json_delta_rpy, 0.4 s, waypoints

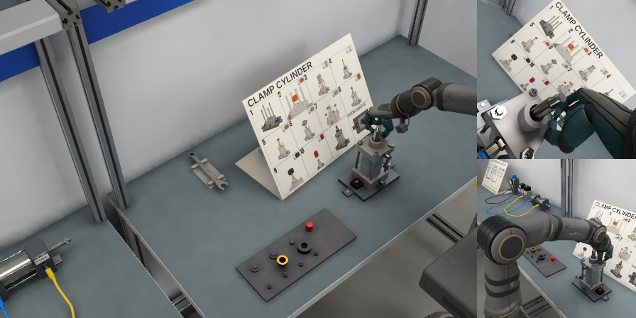R 486 50 138, 0 0 -100, 99 16 0, 3, tips 16 28 91, 16 49 93, 6 38 53. Base. Camera -191 990 1220, 56 -40 -72, -61 -79 -3

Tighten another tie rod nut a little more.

{"arm": {"position": {"x": 0.2, "y": 0.0, "z": -1.1}, "rotation": {"roll": -0.1, "pitch": 0.1, "yaw": 0.2}, "grip": 0.05, "thumb": {"thumb_x": 0.0, "thumb_y": -1.0, "thumb_z": 0.0}, "index": {"index_x": -0.5, "index_y": 1.4, "index_z": 0.1}, "middle": {"middle_x": 0.0, "middle_y": -0.5, "middle_z": 0.7}}, "base": {"forward": -0.1, "left": 0.6, "turn_left": 0.0}}
